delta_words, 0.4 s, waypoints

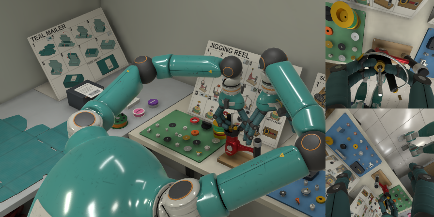R 246 899 1307, 0 100 1, -97 0 -24, 126, tips 0 -75 146, 12 74 147, -12 74 147. L 157 1031 1543, 0 100 -1, 82 0 -57, 15, tips 0 18 129, 12 -14 131, -12 -15 131. Base. Camera 1153, -4 52 85, 100 8 0

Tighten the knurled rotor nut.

R right 0 L up 1 cw 48 close 15t500491496i500509496m500510495 B500500500
